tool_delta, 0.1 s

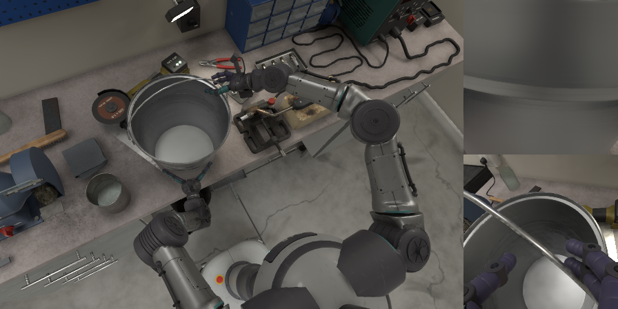R 16 606 429, -83 53 20, 38 26 89, 35, tips 0 -24 96, 8 23 97, -8 22 97. L -46 829 292, -21 9 97, 98 0 21, 83, tips 0 69 83, 8 -71 81, -8 -69 84. Camera 947, 10 92 37, 99 -11 0

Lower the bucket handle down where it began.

R492484488500494483499i500500500m500501500 L500500501t500499501i500501501m500501501
